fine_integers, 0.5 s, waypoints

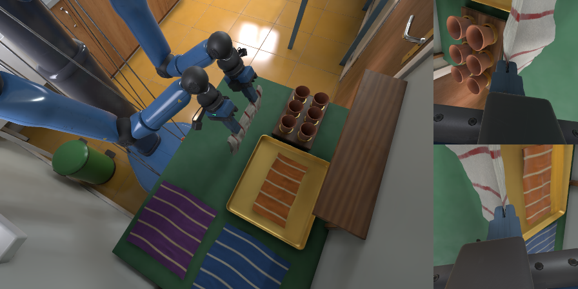R 519 84 169, 56 1 -83, 83 1 56, 2. L 518 224 169, 56 1 -83, -83 -1 -56, 2. Base. Camera 656 -197 796, -25 30 -92, 87 48 -8
51870,8373,16945,18763,18940,5797,203,51823,22435,16931,-18924,18767,-5665,203,0,0,0

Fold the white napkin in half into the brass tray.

54449,666,17279,18165,18252,6589,306,54492,14812,17249,-18239,18083,-6572,304,12,-2,3
